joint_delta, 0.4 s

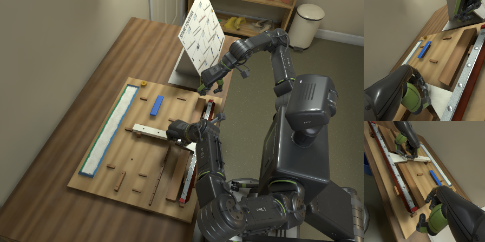R joints 127 71 -94 128 -77 73 -152, 365 -206 67, 0 1 -100, 84 55 0, 18, tips 17 24 106, 17 70 108, 6 44 75, -10 40 66, -21 39 60. L joints 136 33 -114 121 86 -51 62, 428 36 43, 9 -1 -100, -86 51 -9, 5, tips 18 -32 106, 18 -60 109, 7 -44 64, -10 -41 58, -22 -41 52. Torso joints 198. Base. Camera 289 621 945, 13 -59 -79, -96 -27 4

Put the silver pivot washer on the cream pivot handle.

R500500500500500500500530t501476517i498526517m500500500r500500500l500500500 L500500500500499500500495t500497498i501505498m500500501r500500500l500500500 B500500500
